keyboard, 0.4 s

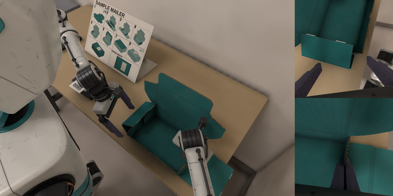R 178 772 327, 21 95 24, 77 0 -64, 2. L -91 707 445, 38 92 -4, -29 7 -95, 124. Base. Camera 790, 0 78 62, 100 0 0

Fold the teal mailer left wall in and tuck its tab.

R> x2 L> d25 f7 q10 j1 x10
